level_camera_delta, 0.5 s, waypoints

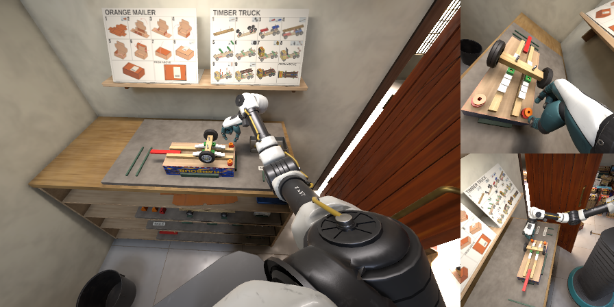R 1 538 619, 0 100 -1, -96 0 29, 18, tips 15 24 124, 15 70 126, 7 43 74, -10 40 66, -22 39 59. Base. Head -33 46. Camera 689, 0 72 69, 100 0 0

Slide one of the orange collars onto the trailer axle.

R500526501500500500501t500500500i500499500m500500500r500500500l500500500 B500500500
